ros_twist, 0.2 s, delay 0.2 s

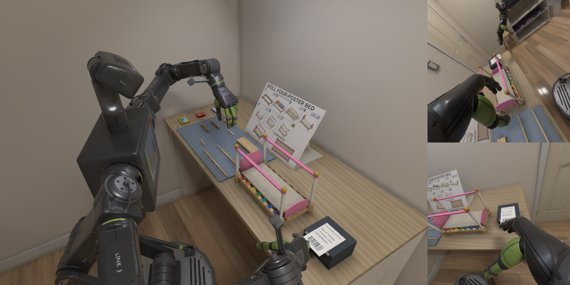R 448 -287 180, -25 71 -66, 97 18 -18, 96, tips 15 -12 123, 21 106 124, 4 106 125, -13 107 122, -28 104 102. L 372 212 291, 2 -2 -100, -46 89 -3, 59, tips 15 -10 125, 24 -84 126, 6 -84 125, -9 -40 66, -22 -39 59. Base. Camera 271 -718 839, 4 82 -57, 99 -10 -7

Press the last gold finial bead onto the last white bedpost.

right_twist: {linear: {x: 0.000, y: 0.000, z: 0.000}, angular: {x: 0.00, y: 0.00, z: 0.00}}
right_gripper: {position: 0.096}
right_thumb: {thumb_x: 0.000, thumb_y: 0.000, thumb_z: 0.000}
right_index: {index_x: 0.000, index_y: 0.000, index_z: 0.000}
right_middle: {middle_x: 0.000, middle_y: 0.000, middle_z: 0.000}
right_ring: {ring_x: 0.000, ring_y: 0.000, ring_z: 0.000}
right_little: {little_x: 0.000, little_y: 0.000, little_z: 0.000}
left_twist: {linear: {x: -0.050, y: 0.079, z: 0.005}, angular: {x: 0.04, y: 0.05, z: 0.01}}
left_gripper: {position: 0.059}
left_thumb: {thumb_x: 0.000, thumb_y: 0.000, thumb_z: 0.000}
left_index: {index_x: 0.000, index_y: 0.000, index_z: 0.000}
left_middle: {middle_x: 0.000, middle_y: 0.000, middle_z: 0.000}
left_ring: {ring_x: 0.000, ring_y: 0.000, ring_z: 0.000}
left_little: {little_x: 0.000, little_y: 0.000, little_z: 0.000}
cmd_vel: {linear: {x: 0.000, y: 0.000}, angular: {z: 0.00}}
